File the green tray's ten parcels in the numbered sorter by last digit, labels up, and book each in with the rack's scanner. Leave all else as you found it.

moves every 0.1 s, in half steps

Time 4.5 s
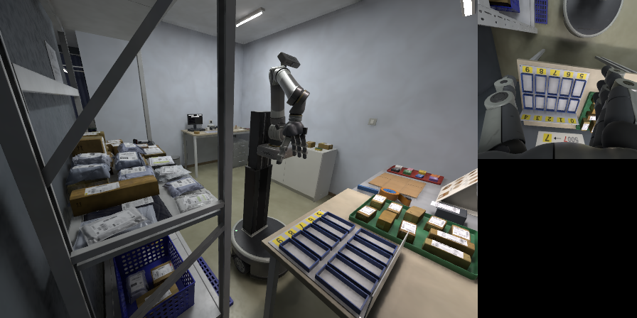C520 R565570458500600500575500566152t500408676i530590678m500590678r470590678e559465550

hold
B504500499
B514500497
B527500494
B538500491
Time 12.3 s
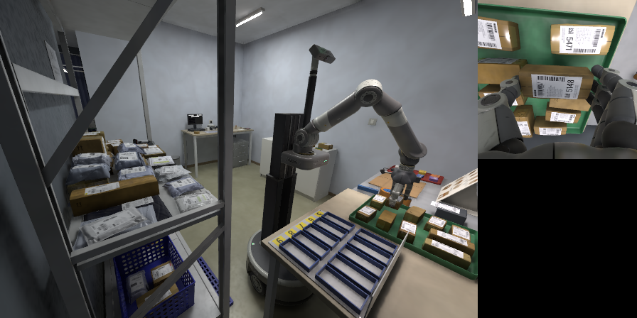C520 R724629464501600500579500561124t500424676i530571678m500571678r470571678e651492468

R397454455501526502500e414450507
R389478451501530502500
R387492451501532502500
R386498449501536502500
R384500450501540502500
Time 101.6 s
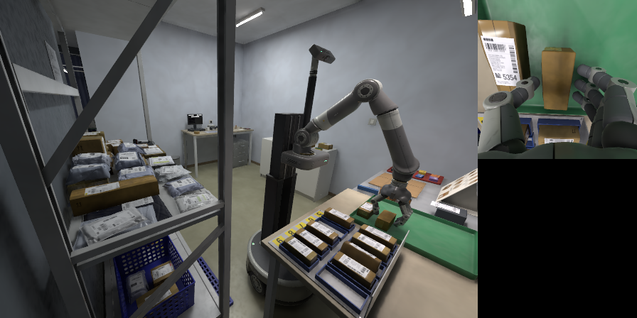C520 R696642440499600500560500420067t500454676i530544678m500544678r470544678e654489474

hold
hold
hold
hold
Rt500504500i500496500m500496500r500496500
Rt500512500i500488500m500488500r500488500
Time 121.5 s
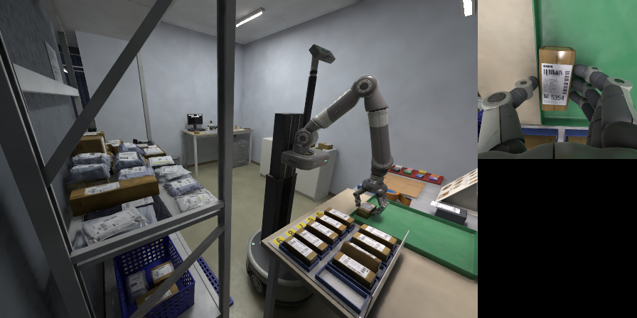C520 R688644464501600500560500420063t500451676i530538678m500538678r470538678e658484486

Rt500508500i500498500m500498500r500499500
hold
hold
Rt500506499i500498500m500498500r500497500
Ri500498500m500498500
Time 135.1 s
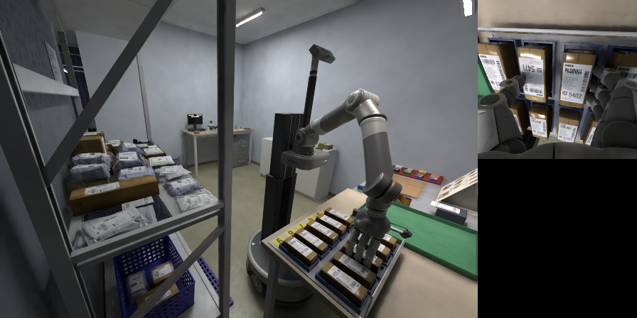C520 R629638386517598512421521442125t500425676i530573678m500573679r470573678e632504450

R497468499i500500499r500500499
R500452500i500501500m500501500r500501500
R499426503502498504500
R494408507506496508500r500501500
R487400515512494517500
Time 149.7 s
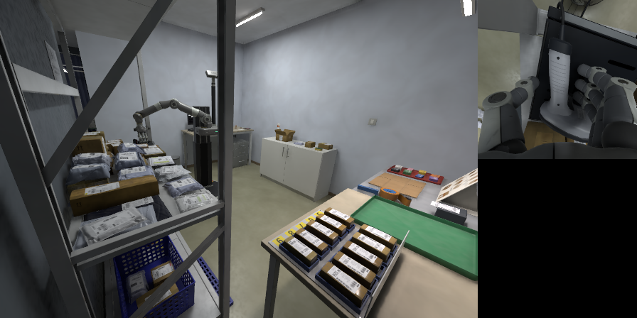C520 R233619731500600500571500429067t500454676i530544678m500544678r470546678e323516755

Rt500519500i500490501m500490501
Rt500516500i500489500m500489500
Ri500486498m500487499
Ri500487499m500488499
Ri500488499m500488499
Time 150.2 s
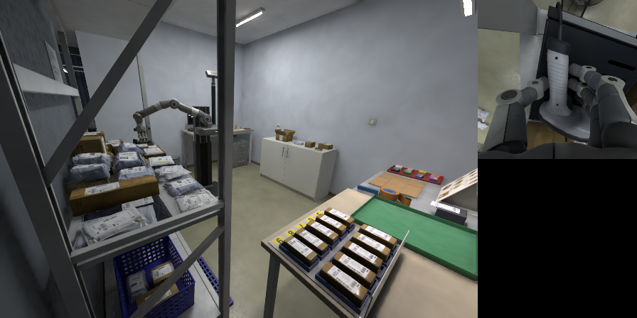C520 R233619731500600500571500429031t500474676i530527679m500528679r470548678e323516755

Rt500502499i500489499m500488498
Rt500504499i500488498m500488498
Rt500507498i500489498
Rt500511497
Rt500515496i500492498
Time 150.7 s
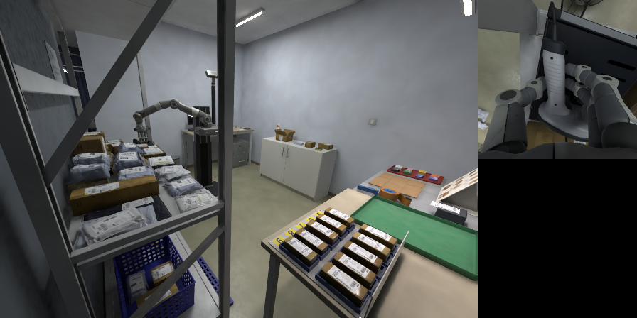C520 R233619731500600500571500429028t500471677i530521679m500523679r470548678e323516755

Rt500518494
hold
hold
R502480499
R503456497
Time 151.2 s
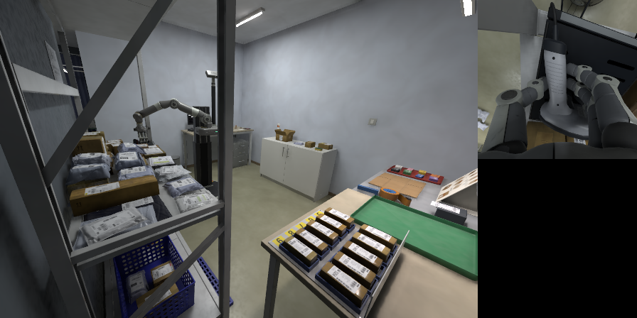C520 R233618731500600500570500429027t500474676i530523680m500525680r470548678e323515755

R508428492
R520414480
R540422461
R560440443
R571458434
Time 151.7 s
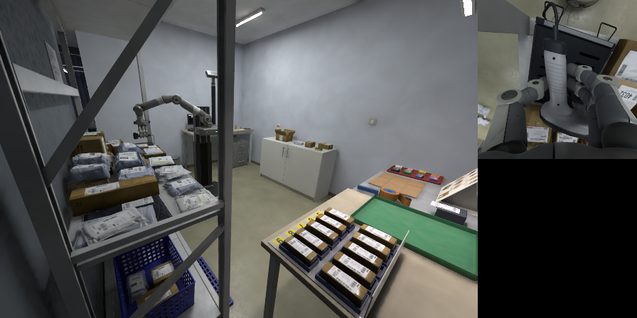C520 R240600724500600500571500429027t500475676i530523680m500525680r470548678e332502753

R574470430
R576478430
R577480431
R580484432
R582488433
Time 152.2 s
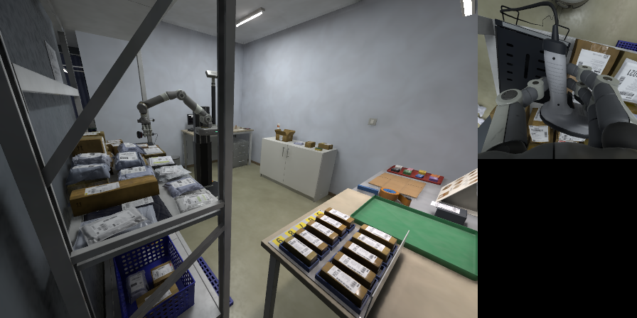C520 R263593703500600500571500429027t500475676i530523680m500525680r470548678e346492747

R585490434
R583492435501498502500
R584494437501494508500
R586496438502490514500
R590498441504486518500
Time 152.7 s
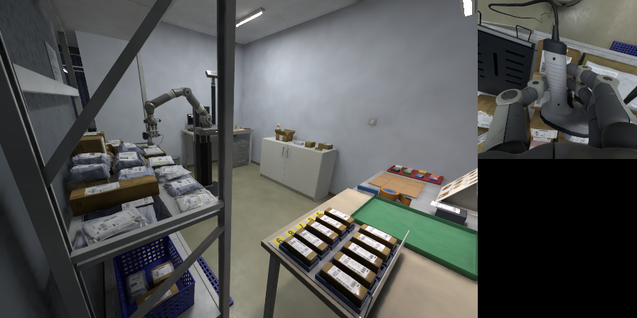C520 R287592685493600501573505432027t500475676i530523680m500525680r470548678e362484742

R592500440504484520500
R590500441503482523500
R590502441505482526500
R594502446506480528500
R597500447504478529500
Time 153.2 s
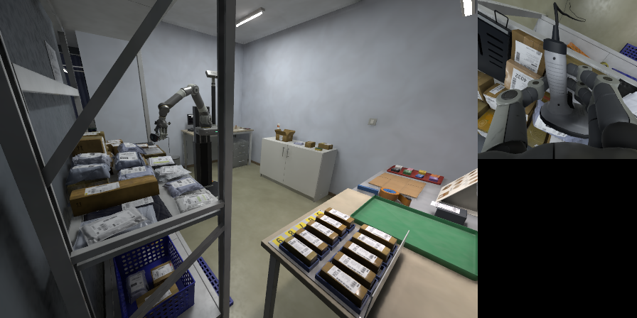C520 R312592669470595502580526447027t500475676i530523680m500526680r470548678e383478738

R598500455505478531500
R601500462506478533500
R602498468506478533500
R600496474506476533500
R601498482506476534500
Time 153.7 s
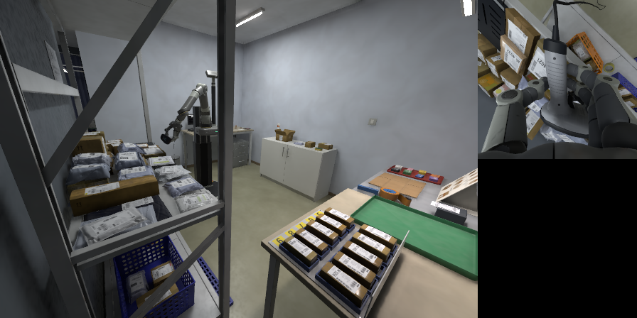C520 R336592659446584497579550464027t500475676i530523680m500526680r470548678e406477736

R602498488506476534500
R604496494506476534500
R607496499507476536500
R608496507507474536500
R608494512505474537500
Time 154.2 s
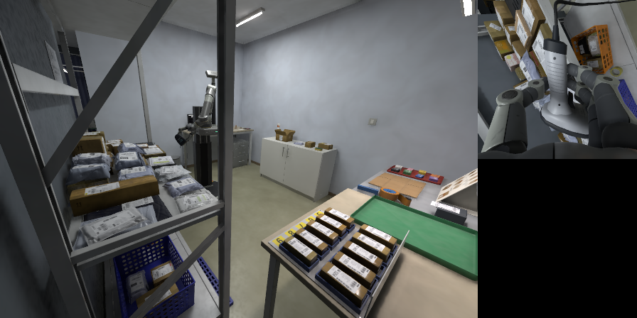C520 R368590657422560483562578488027t500476675i530524680m500526681r470548678e430480739

R604494518505476537500
R604494522507476536500
R603494525506476534500t500499501
R600492528504478533500
R599492531506480533500t500499502
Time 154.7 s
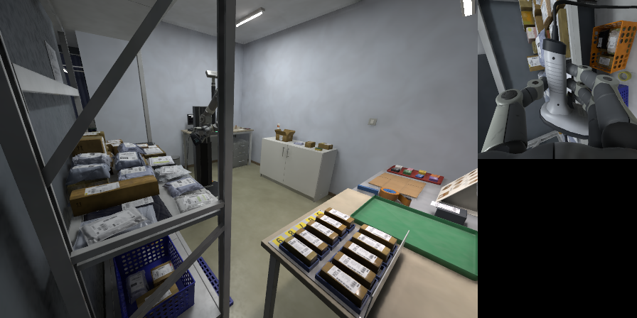C520 R397588663412533465534594504028t500472677i530522680m500524680r470548678e453486747

R601492530506480533500t500503500e565532533
R601492530505480531500t500508498e562532536
R599492531503480527500t500513496
R601492530504482524500
R598492529504484524500
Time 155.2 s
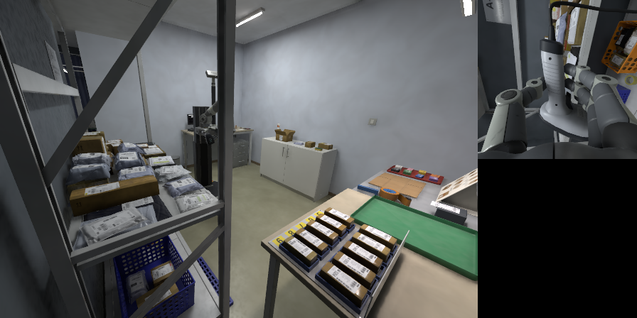C520 R426585671415511449506599512028t500472677i530520679m500523680r470548678e469494758

R590492526503488521500t500507497
R579492522501490517500t500509496
R560494517501492513500t500511495
R540496511501494506500t500514495
R519498505t500516495
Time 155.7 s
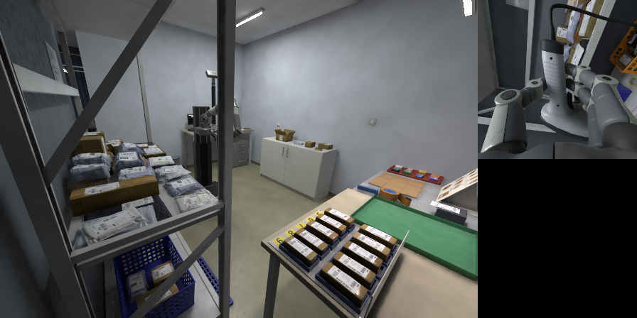C520 R445583677419501441490599514027t500473675i530521679m500524680r470548678e478500767

R505498502501500502500t500517495
hold
hold
hold
R499500498
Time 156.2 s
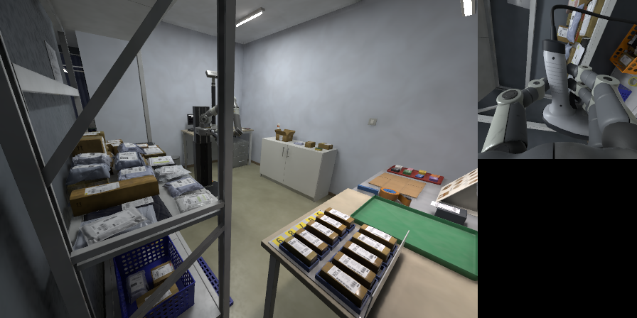C520 R446583677419500441490598515026t500477675i530523680m500526680r470548678e479501768

hold
hold
hold
hold
hold
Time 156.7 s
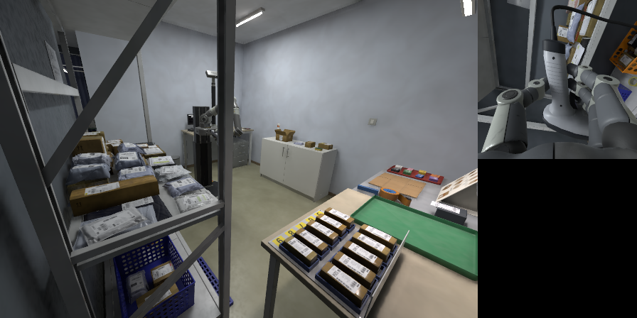C520 R446583677419500441490598515026t500477675i530523680m500526681r470548678e479501768

B506500501
B516500504
B527500508
B536500511
B545501514
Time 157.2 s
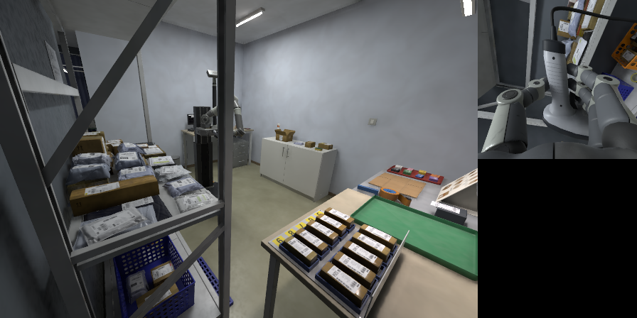C520 R454583669420500440489598514026t500477675i530523680m500526681r470548678e485501760

R500500500 B552501516
B558501515
B562501516
B565501517
B565501518
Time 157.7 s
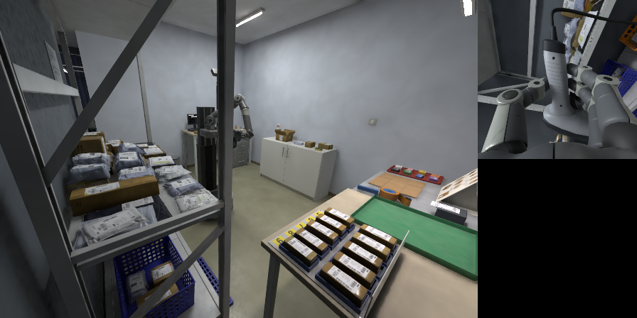C520 R477583648424500435489598514026t500477675i530523680m500526681r470548678e505501738

B564501518
B561501516
B558501515
B551501514
B543501511
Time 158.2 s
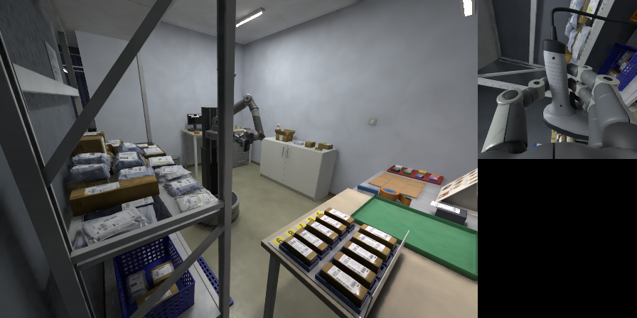C520 R506583625428500431488598513026t500477675i530523680m500526681r470548678e527501718

B533500508
B524500505
B514500504
B506500502
B504500500
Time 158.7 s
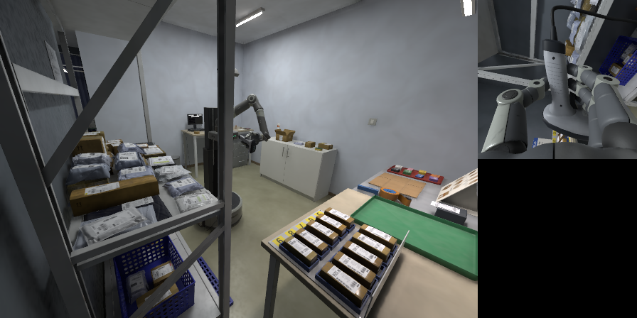C520 R518583616430500429487598513026t500477675i530523680m500526681r470548678e535501710

B509500499
B516500498
B523500498
B528500497
B534500497
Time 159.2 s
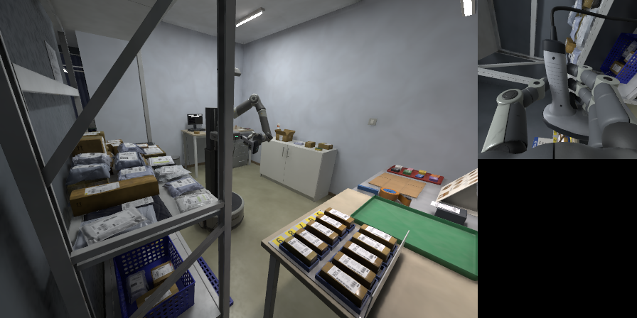C520 R523583609430500429487598513026t500477675i530523680m500526681r470548678e542501702

B539500497
B544500497
B549500496
B553500495
B557500495
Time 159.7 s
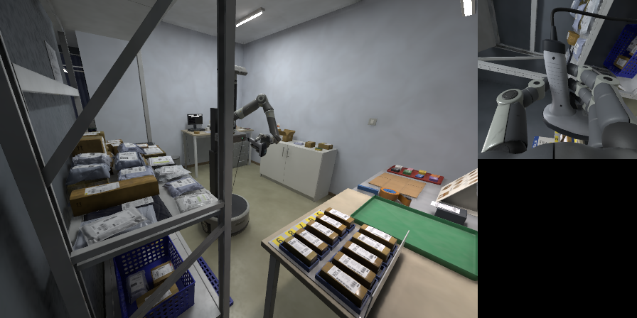C520 R537583590429500430488598513026t500477675i530523680m500526681r470548678e558501682

B561500495
B564500495
B566500494
B568500494
B570499494
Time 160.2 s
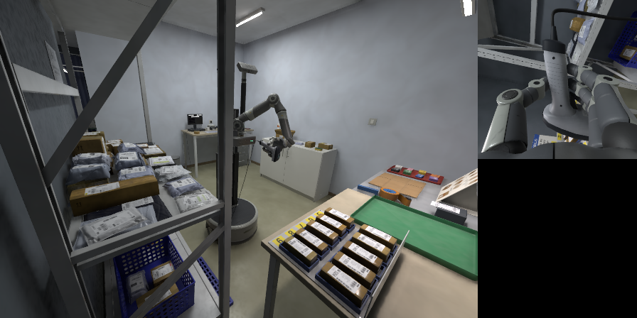C520 R557583561427500431488598513026t500477675i530523680m500526681r470548678e580501652

B571499494
B571500496
B571500496
B571499494
B570499494
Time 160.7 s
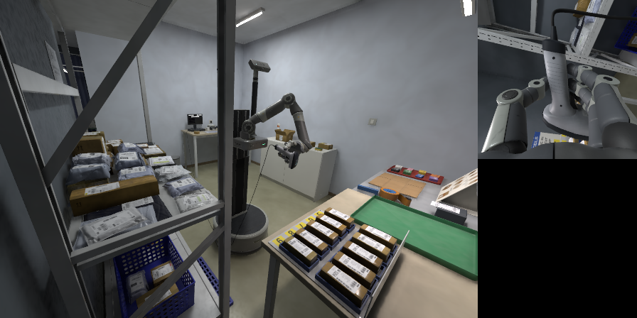C520 R581583525425500433488598513026t500477675i530523680m500526681r470548678e604501618

B569500496
B567500496
B564500494
B560499494
B557500495
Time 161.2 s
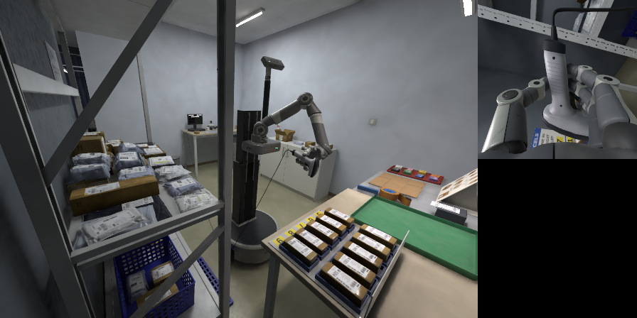C520 R600583494424500435489598514026t500477675i530524680m500527681r470548678e625501587

B554500498
B550500496
B545500496
B539500497
B534500497
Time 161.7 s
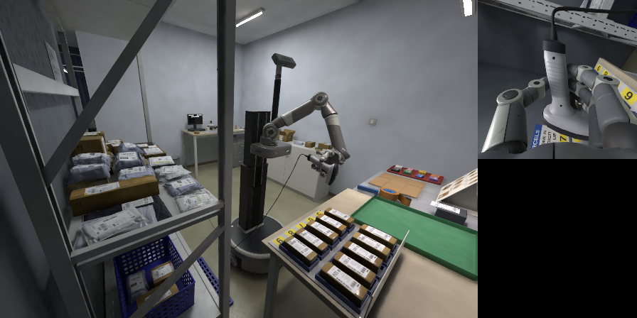C520 R613583473423500436489598514026t500477675i530524680m500527681r470548678e640501564

B529500497
B523500498
B517500499
B512500499
hold
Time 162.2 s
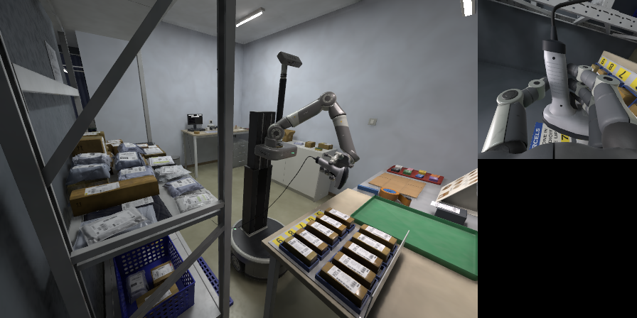C520 R620583462423500436489598514026t500477675i530524680m500527681r470548678e647501554

hold
hold
hold
hold
hold
